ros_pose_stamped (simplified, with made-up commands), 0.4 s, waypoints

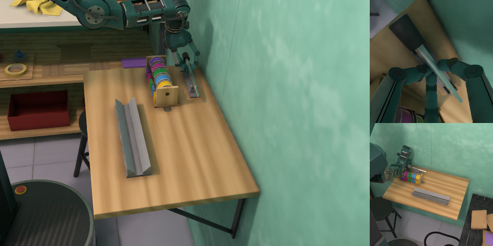R 583 267 880, 38 -10 -92, 57 -76 31, 5, tips 0 -7 151, 17 10 152, -6 3 151. Base. Camera 550 -903 1610, 3 77 -64, 100 3 8
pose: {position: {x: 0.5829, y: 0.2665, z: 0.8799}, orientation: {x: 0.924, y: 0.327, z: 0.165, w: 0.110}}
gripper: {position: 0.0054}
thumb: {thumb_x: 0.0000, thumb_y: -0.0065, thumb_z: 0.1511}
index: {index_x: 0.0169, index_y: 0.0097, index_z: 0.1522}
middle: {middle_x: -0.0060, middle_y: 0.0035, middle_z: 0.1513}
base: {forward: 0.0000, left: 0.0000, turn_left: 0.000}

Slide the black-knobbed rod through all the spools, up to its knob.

pose: {position: {x: 0.5810, y: 0.2157, z: 0.9226}, orientation: {x: 0.887, y: 0.360, z: 0.277, w: 0.080}}
gripper: {position: 0.0000}
thumb: {thumb_x: 0.0000, thumb_y: 0.0074, thumb_z: 0.1429}
index: {index_x: -0.0038, index_y: -0.0025, index_z: 0.1398}
middle: {middle_x: 0.0119, middle_y: -0.0069, middle_z: 0.1383}
base: {forward: -0.0002, left: 0.0000, turn_left: 0.000}
